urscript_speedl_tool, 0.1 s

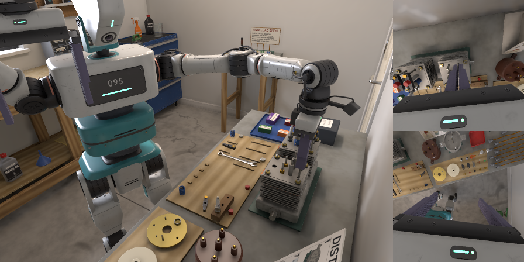R -289 192 448, 0 100 0, -84 0 -55, 128. L 276 455 580, 0 100 0, -54 0 -84, 5. Base. Camera 652, -2 50 87, 100 5 0

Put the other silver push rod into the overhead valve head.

speedl(in_tool([0.000, 0.000, 0.000, 0.00, 0.00, 0.00]), a=5) # right
rq_move(0) # right
speedl(in_tool([0.000, 0.001, 0.023, 0.00, 0.00, 0.00]), a=5) # left
rq_move(255) # left
set_base([0.000, 0.000, 0.00])
